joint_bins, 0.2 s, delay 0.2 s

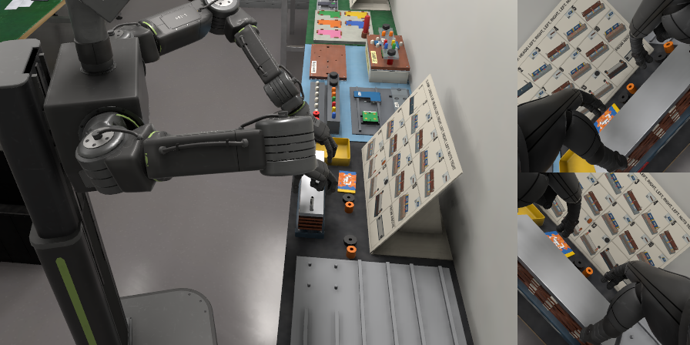R joints 104 22 -124 114 51 -69 116, 496 -54 99, 0 1 -100, 99 -15 0, 70, tips 13 -2 104, 21 82 106, 5 79 105, -8 36 48, -18 35 43. L joints 98 35 -117 108 53 -45 66, 535 73 104, 0 0 -100, -90 44 0, 69, tips 13 2 104, 19 -81 105, 6 -79 106, -8 -35 48, -19 -35 43. Torso joints 698. Base. Camera 205 -932 899, 14 76 -63, 98 -18 -1

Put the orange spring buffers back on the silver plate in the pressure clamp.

131 146 121 123 126 136 115 225 128 128 128 128 127 128 128 128 128 128 128 128 128 128 129 119 100 133 92 142 133 111 225 128 128 128 128 128 128 128 128 128 128 128 130 128 128 128 128 128 128 128
